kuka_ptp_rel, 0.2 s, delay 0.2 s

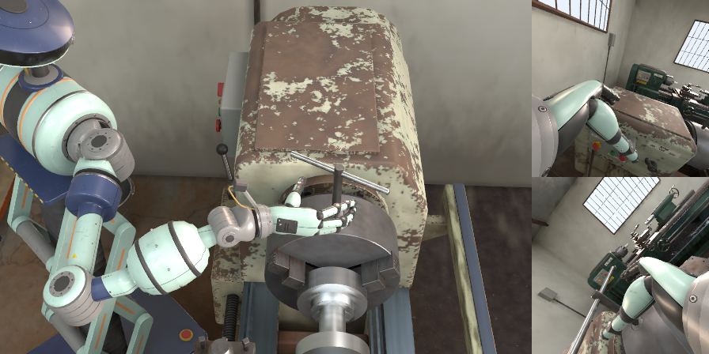R joints 102 140 -80 120 -99 26 -85, 298 -665 65, 97 22 -14, 22 -98 -1, 96, tips 15 -12 123, 21 105 125, 4 106 126, -12 107 121. L joints 100 38 -35 119 92 -86 91, 389 45 219, -5 -76 -65, -98 17 -12, 96, tips 15 12 123, 21 -106 124, 4 -106 125, -13 -107 122. Torso joints 489. Camera -443 -1334 1101, 47 53 -71, 75 -67 -1

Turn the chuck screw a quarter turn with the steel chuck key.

R: PTP_REL {A1 -3.37, A2 -0.91, A3 5.07, A4 -1.35, A5 2.28, A6 5.55, A7 -3.32}
